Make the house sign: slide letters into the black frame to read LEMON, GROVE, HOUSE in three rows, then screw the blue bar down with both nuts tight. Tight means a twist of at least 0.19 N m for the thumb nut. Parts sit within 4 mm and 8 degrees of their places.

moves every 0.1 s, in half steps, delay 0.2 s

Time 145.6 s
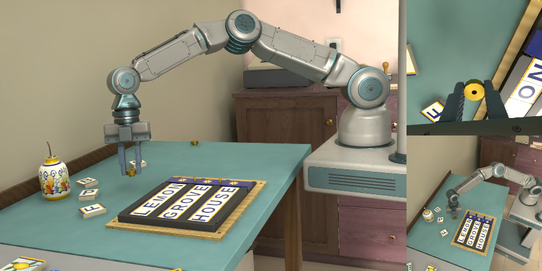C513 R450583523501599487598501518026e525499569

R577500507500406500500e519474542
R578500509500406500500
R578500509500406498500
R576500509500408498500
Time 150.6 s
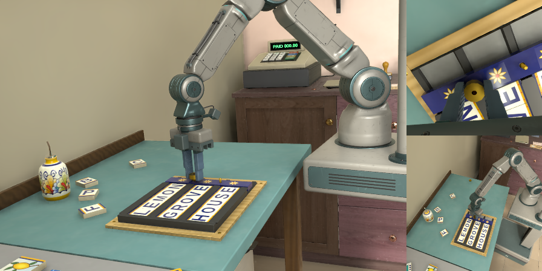C513 R486591527500600499557499418025e545475560

R500500500500618500500
R500500500500618500500
R500500500500618500500
R500500500500618500500
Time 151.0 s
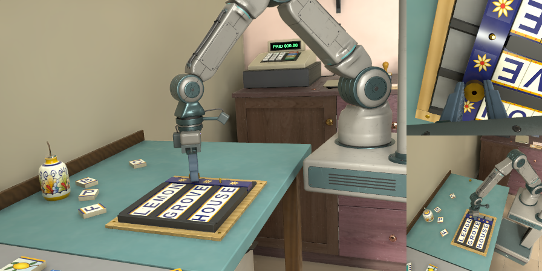C513 R486591527499600499479499402025e548474552

R500500500500618500500
R500500500500620500500
R500500500500618500500
R500500500500618500500
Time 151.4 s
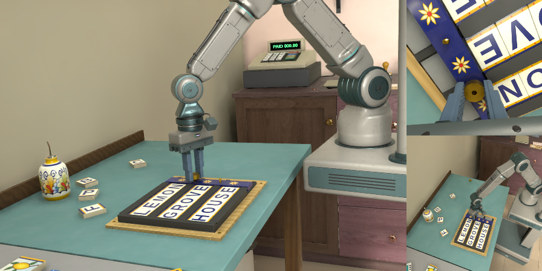C513 R486591527499600500414499448025e550474544

R500500502500618500500
R500500502500618500500
R500500502500618500500
R500500502500618500500
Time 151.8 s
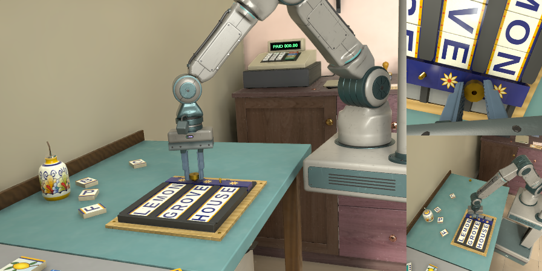C513 R486591527499600500404499527025e552475537

R500500502500594500500
R500500500500552500500
hold
hold
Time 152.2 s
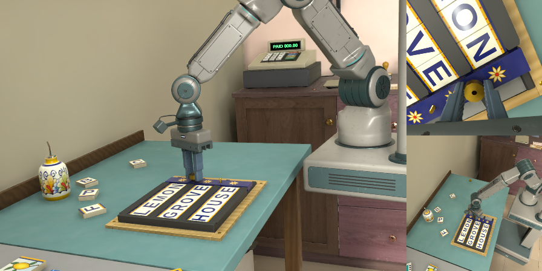C513 R485591528499600500438499578025e554477531

hold
R500500500500498500512
hold
hold
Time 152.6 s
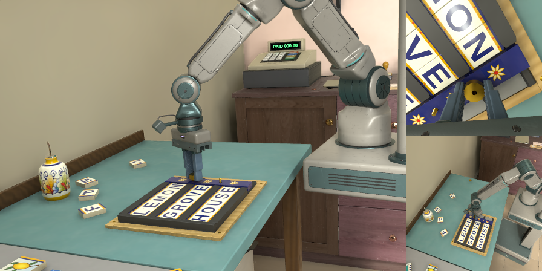C513 R485591528499600500439499579037e554477531

hold
R502500502500476500500
R502498502500434500500
R500498500500400500500
R500498500500386500500
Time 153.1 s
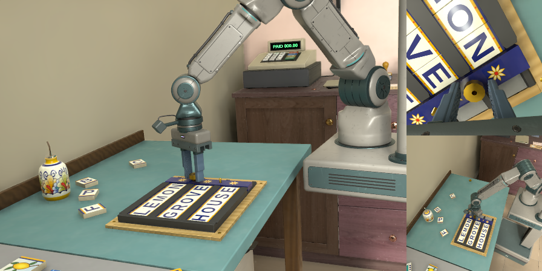C513 R486592528499600500430499572037e554476533

R500500500500384500500
R500500500500384500500
R500500500500384500500
R500498500500382500500
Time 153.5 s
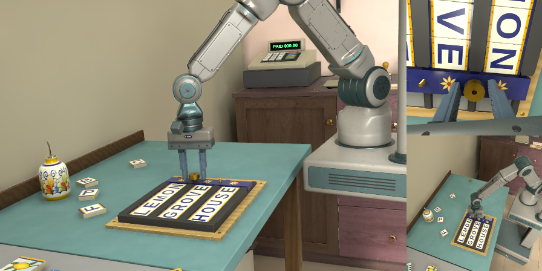C513 R486591528499600500400499502037e552474540

R500498500500382498500
R500500500500384498500
R500502500500384500500
R500500500500384500500
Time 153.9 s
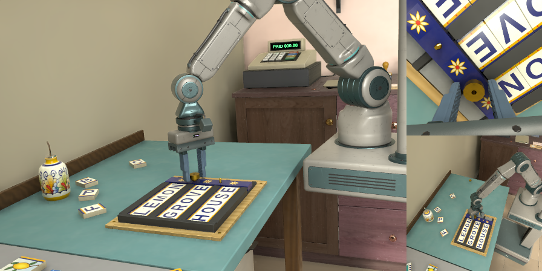C513 R486591527499600500430499429037e549474548

R500498502500384500500
R500500502500384500500
R500500500500384500500
R502500500500384500500
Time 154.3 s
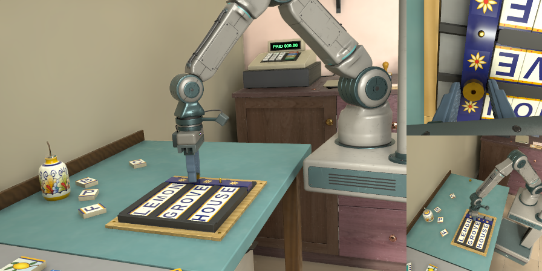C513 R485591527499600500502500400037e547474555

R500500500500384500500
R500500502500384498500
R500500500500384500500
R500500500500384500500
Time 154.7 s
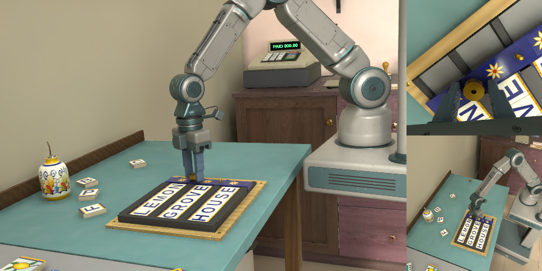C513 R486591527499600499574500432037e544475562

R502500500500384500500
R500500500500384500500
R500500500500384500500
R500500500500384500500
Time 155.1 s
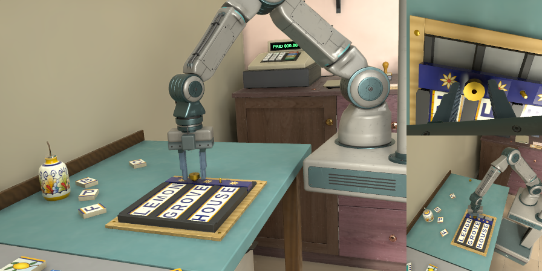C513 R486591527499600499600501496037e542477568

R500500500500384500500
R500500502500384500500
R500500502500408500500
R500500500500450500500
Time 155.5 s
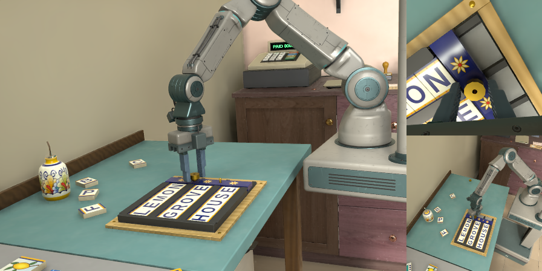C513 R485591527499600499565501576037e539482578

hold
hold
R500500500500502500463
hold
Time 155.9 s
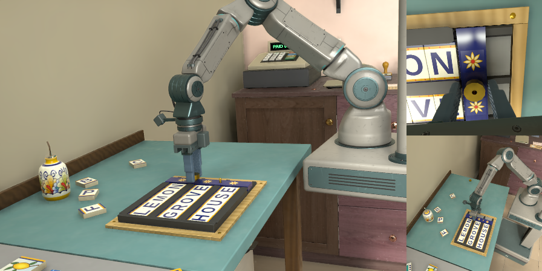C513 R485591527499600499537501593037e538483580

hold
hold
R500500500500524500500
R500500500500568500500
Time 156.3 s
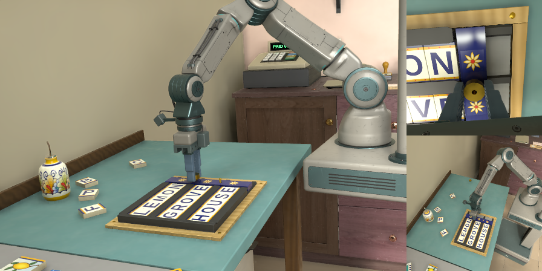C513 R485591527499600499538501593027e538483580

R502500500500604500500
R502500500500618500500
R500500500500618500500
R500500500500618500500
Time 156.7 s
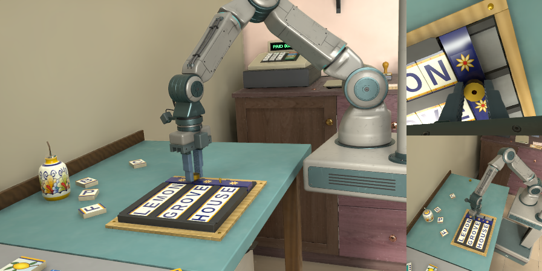C513 R485591527499600499577501563027e540480574

R500500500500618500500
R500500500500620500500
R500500500500620500500
R500500500500618500500
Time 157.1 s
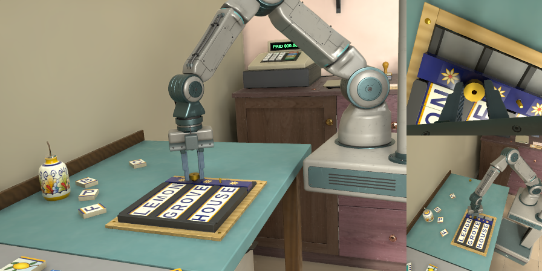C513 R486591527500600499599500487027e543477566

R500500500500618500500
R500500500500618500500
R500500500500618500500
R500500500500618500500
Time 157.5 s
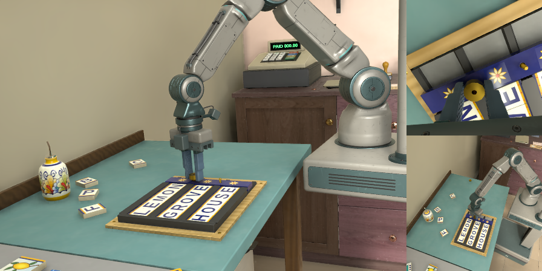C513 R486591527500600499558500418027e546475558

R500500500500620500500
R500500500500620500500
R500500500500618500500
R500500500500618500500
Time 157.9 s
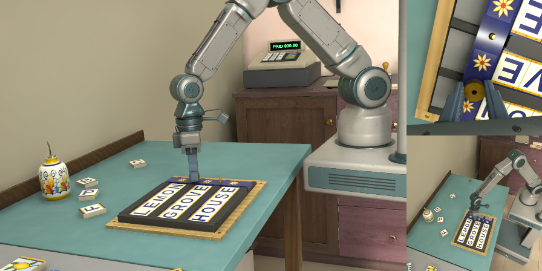C513 R486591527499600499479499402027e548474551

R500500500500618500500
R500500500500618500500
R500500500500618500500
R500500500500620500500
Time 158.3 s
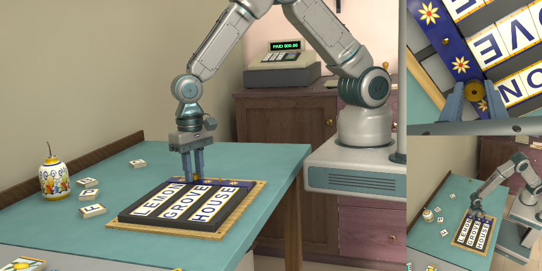C513 R486591527499600499415499448027e550474544

R500500500500620500500
R500500500500618500500
R500500500500618500500
R500500500500618500500
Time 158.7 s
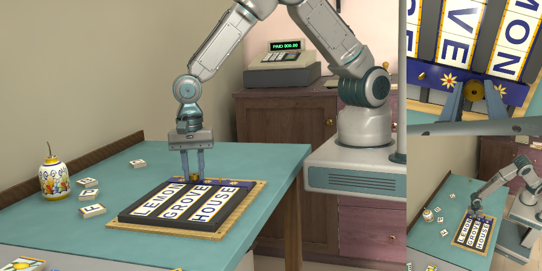C513 R486592527499600500404499527027e553475536

R500500500500618500500
R500500502500618500500
R500500500500594500500
R500500500500552500500e505510475
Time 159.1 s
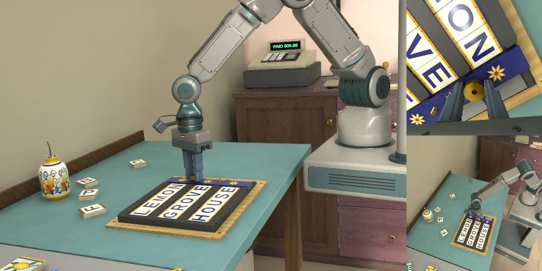C513 R486592528499600500454500589026e555477528

hold
hold
hold
R500500500500500500511
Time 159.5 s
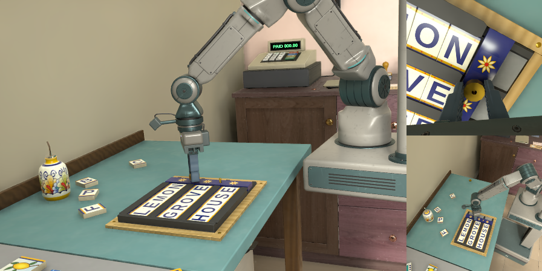C513 R486592528499600500486500599026e556479525

hold
hold
hold
R502500502500474500500
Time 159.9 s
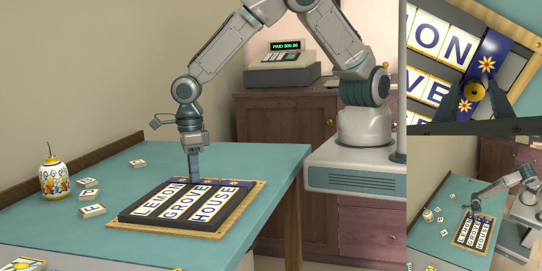C513 R485592527499600500486500599037e556479525

R502500502500432500500
R500498502500398500500
R500498500500386500500
R500498500500384500500
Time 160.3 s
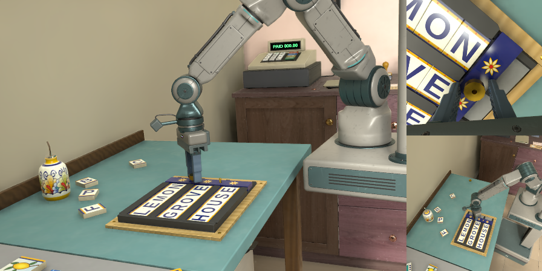C513 R486592528499600500449499586037e555477529

R500500500500384500500
R500500500500384500500
R500500500500384500500
R500500500500384500500
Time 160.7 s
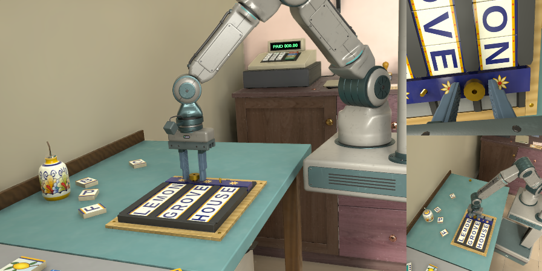C513 R486592528499600500403499523037e553475537

R500500502500384500500
R500500500500384500500
R500500500500384500500
R500500500500384500500
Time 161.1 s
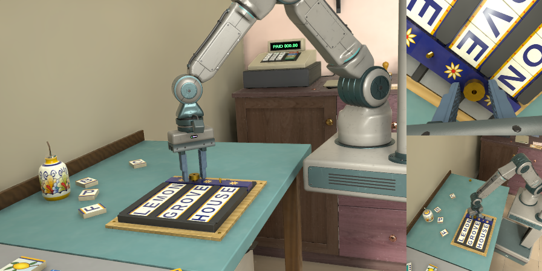C513 R486592528499600499416499446037e550474544

R500498500500384500500
R500498500500384500500
R500500500500384500500
R500502500500384500500
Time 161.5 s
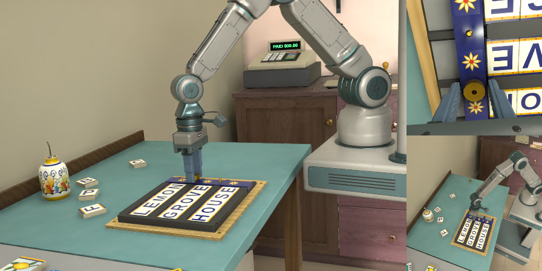C513 R486591527499600499481499402037e548474552

R500500500500384500500
R500498500500384500500
R502500502500384500500
R502502502500384500500
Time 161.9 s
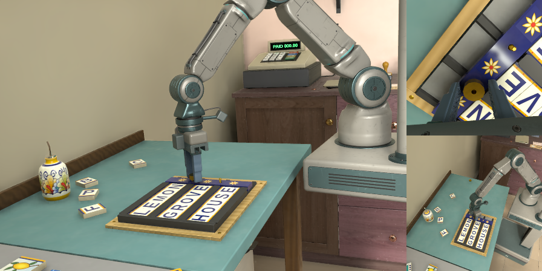C513 R485591527499600499557500418037e545475559

R500500500500384500500
R500500500500384500500
R500500500500384500500
R502500502500384500500
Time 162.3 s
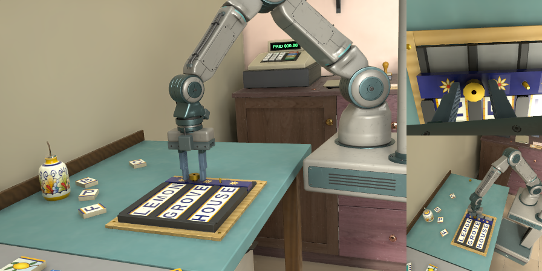C513 R485591527499600499599500484037e543477567

R500498500500384502500
R500500500500408500500
R500502500500450500500
hold
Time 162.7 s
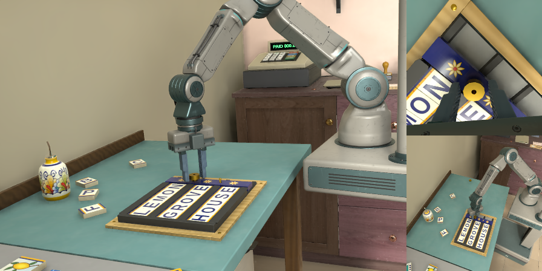C513 R486591527499600499583501556037e540479574

hold
R500498500500500500463
hold
hold
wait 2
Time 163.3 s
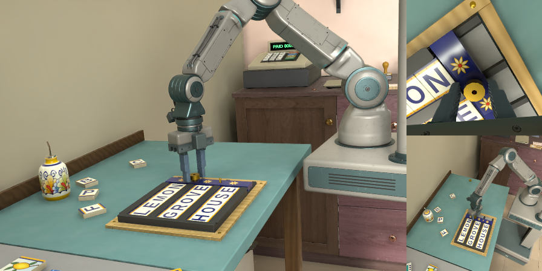C513 R485591527499600499578501562037e540480574

hold
hold
hold
R500500500500526500500
R500500500500568500500
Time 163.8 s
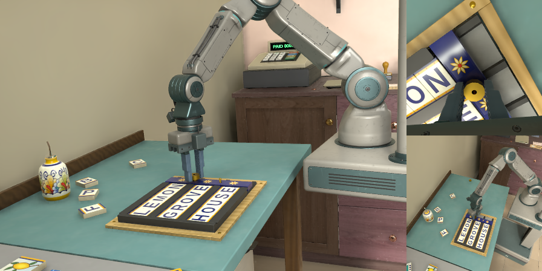C513 R485591527499600499578501562027e540480574

R500502500500602500500
R500502500500616500500
R500502500500618500500
R500502500500618500500
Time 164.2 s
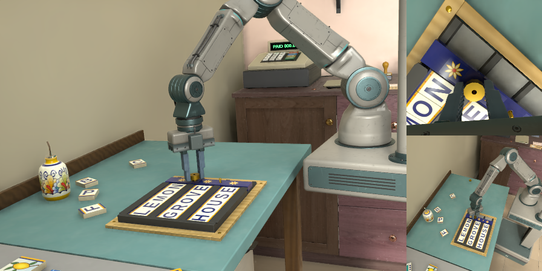C513 R485591527499600499598501518027e542477569

R500502500500618500500
R500502500500618500500
R500502500500618500500
R500502500500618500500
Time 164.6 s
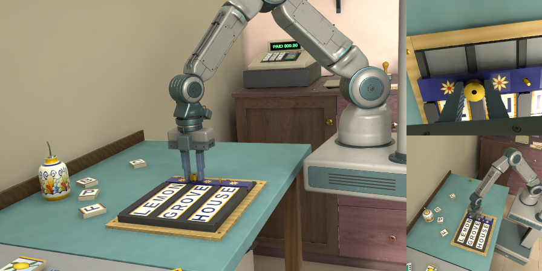C513 R486591527499600499580500440027e545475561

R500502500500618500500
R500502500500618500500
R500502500500618500500
R500502500500618500500
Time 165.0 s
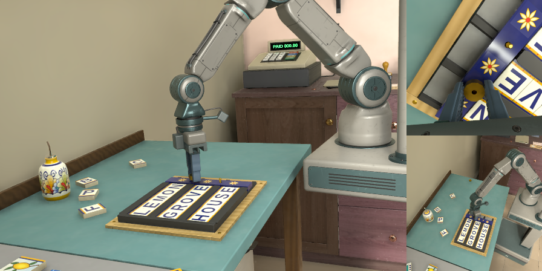C513 R486591527499600499512499401027e547474553

R500502500500618500500
R500502500500618500500
R500502500500618500500
R500502500500618500500
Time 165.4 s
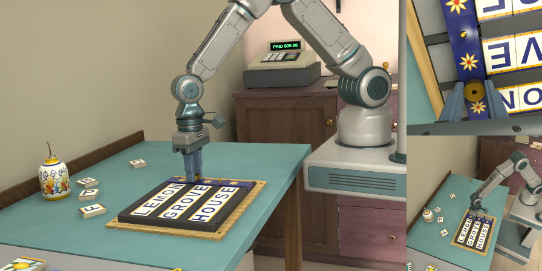C513 R486592527499600500436499424027e550474546

R500502500500618500500
R500502500500618500500
R500502500500618500500
R500502502500618500500
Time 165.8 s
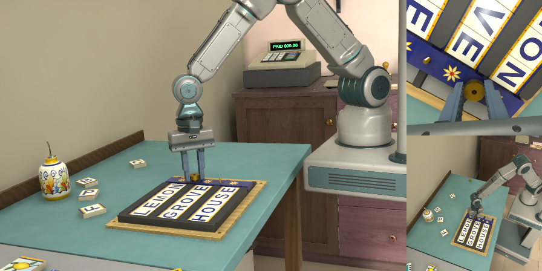C513 R486592527499600500400499495027e552475538

R500502502500618500500
R500502502500618500500
R500502502500618500500
R502502502500618500500e514520448
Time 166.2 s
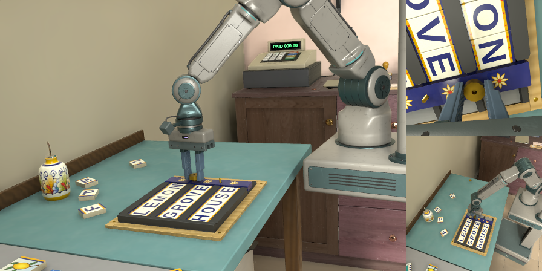C513 R486592527499600500421499561027e553476533

R500500500500594500500e514524446
R500500500500550500500
hold
hold
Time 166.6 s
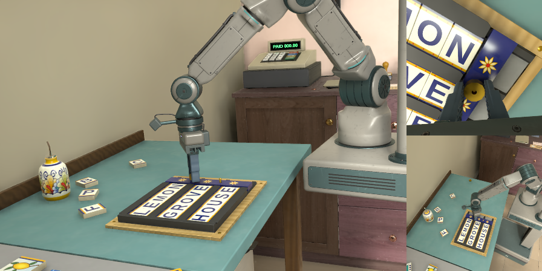C513 R486592528499600500486500599027e556479523

R500500500500500500511
hold
hold
hold
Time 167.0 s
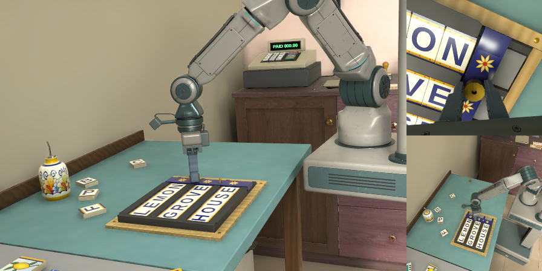C513 R485592528499600500493500600038e557480522

R502500502500492500500
R502500502500456500500
R500500502500416500500
R500500500500392500500
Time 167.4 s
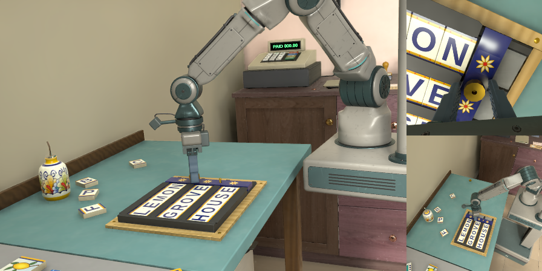C513 R486592528499600500489500599038e556480523

R500498500500386500500
R500498500500386500500
R500498500500386500500
R500500500500388500500
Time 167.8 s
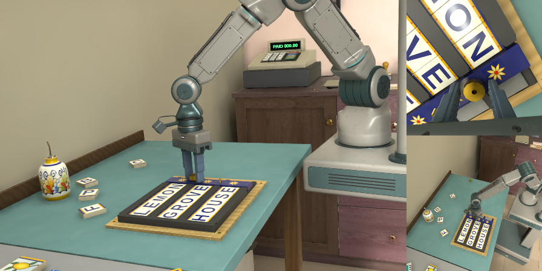C513 R486592528499600500425499566038e554477531

R500500500500388500500
R500500500500386500500
R500500500500386500500
R500500500500386500500
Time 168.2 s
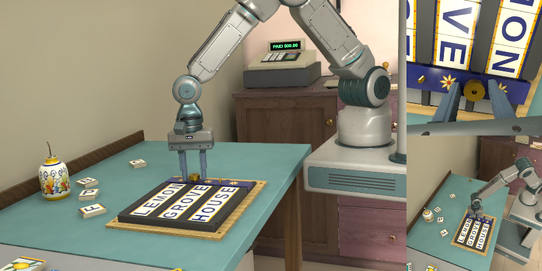C513 R486592528499600500400499494038e552475538

R500500500500388500500
R500500502500388500500
R500500500500388500500
R500500500500386500500
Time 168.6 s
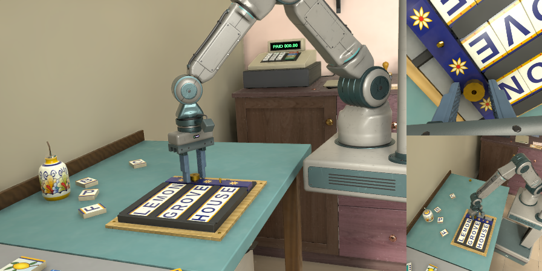C513 R486592527499600500433499425038e550474545

R500498500500386500500
R500500502500386500500
R502500502500388500500
R502500500500388500500
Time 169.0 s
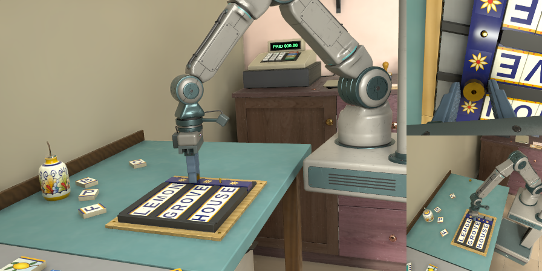C513 R485592527499600499506499400038e547474553

R500500500500386500500
R500500500500386500500
R500500500500386500500
R500500500502388500500
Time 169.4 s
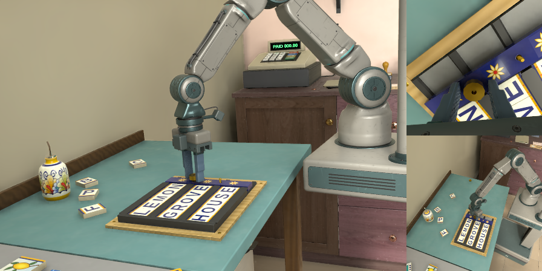C513 R486592527499600499575500434038e545475560

R500500500500394500500
R500500500500430500500
hold
hold
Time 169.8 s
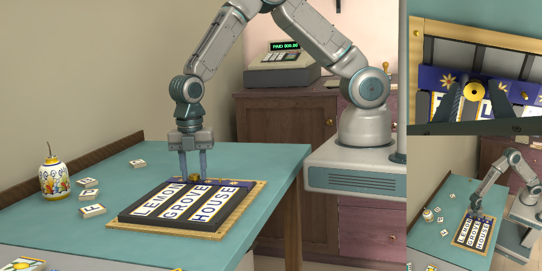C513 R485592527499600499600501502038e543477567

R500500498500500500463
R500500500
hold
hold
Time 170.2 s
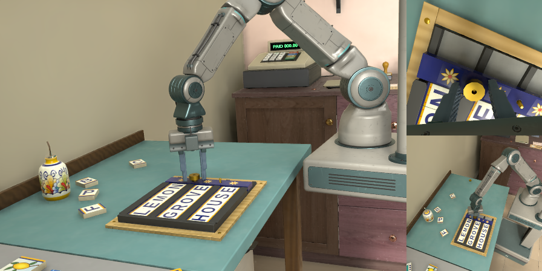C513 R485592527499600499600501507027e543477567

R500500500500508500500
R500500500500544500500
R500500500500586500500
R500500500500610500500
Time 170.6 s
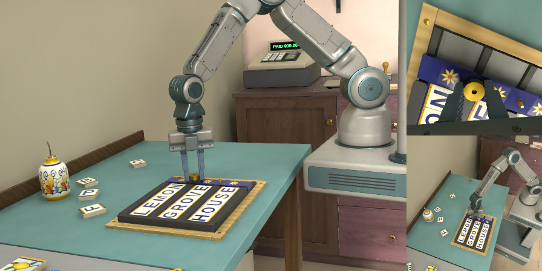C513 R485592527499600499600501497027e543477566

R500500500500614500500
R502500500500614500500
R502500500500616500500
R500500500500616500500
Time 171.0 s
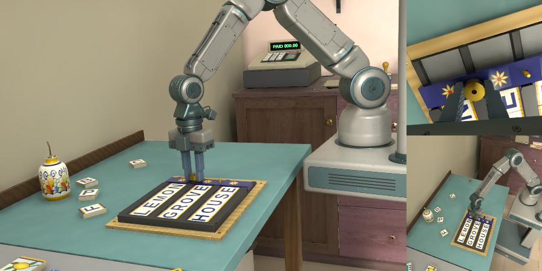C513 R485592527499600499570500428027e545475558

R500500500500614500500
R500500500500614500500
R500500500500614500500
R500500500500616500500e513500456
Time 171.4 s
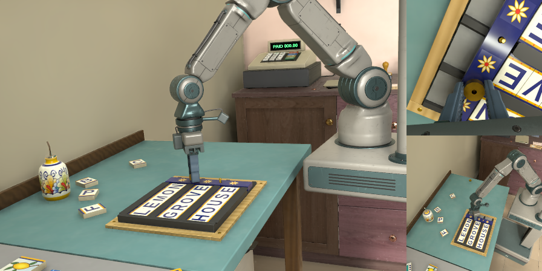C513 R485592527499600500497499400027e548474551

R500500500500616500500
R500500500500614500500
R500500500500614500500
R500500500500614500500
